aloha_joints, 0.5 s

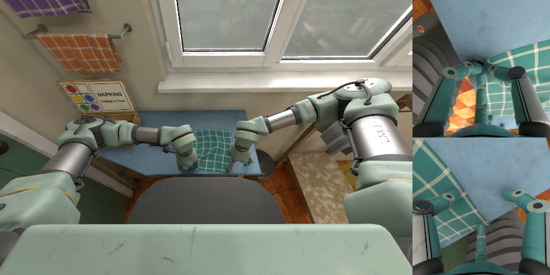R joints 88 31 -123 120 -130 73 54, 380 -138 15, 0 0 -100, -94 -35 0, 79, tips 0 -47 147, 42 24 147, -41 24 146. L joints 66 27 -95 120 -150 105 76, 362 80 14, 0 0 -100, 97 26 0, 1, tips 0 11 144, 7 -2 144, -7 -3 144. Torso joints 374. Base. Head 0 54. Camera 98 0 619, 58 0 -82, 0 -100 0
[1.154, 0.478, -1.657, 2.087, -2.617, 1.836, 1.323, 0.01, 0.000, 0.011, 0.144, 0.007, -0.002, 0.144, -0.007, -0.003, 0.144, 1.537, 0.535, -2.140, 2.090, -2.276, 1.277, 0.940, 0.56, 0.000, -0.047, 0.147, 0.042, 0.024, 0.147, -0.041, 0.024, 0.146, 0.374, 0.000, 0.000, 0.000, -0.002, 0.950]

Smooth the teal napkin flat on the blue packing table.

[1.153, 0.478, -1.657, 2.086, -2.617, 1.835, 1.323, 0.00, 0.000, 0.000, 0.138, -0.009, 0.004, 0.134, 0.008, 0.005, 0.134, 1.534, 0.531, -2.139, 2.085, -2.278, 1.277, 0.943, 0.47, 0.000, -0.043, 0.147, 0.038, 0.021, 0.147, -0.038, 0.022, 0.147, 0.374, 0.000, 0.000, 0.000, -0.001, 0.950]
